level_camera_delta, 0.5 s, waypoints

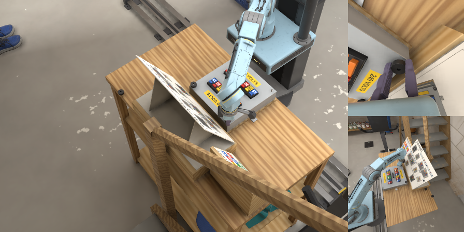R 122 1529 939, 0 100 0, -4 0 -100, 25. Base. Camera 1613, -5 84 54, 100 6 0

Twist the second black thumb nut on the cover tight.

R490500504499601500475 B500500500
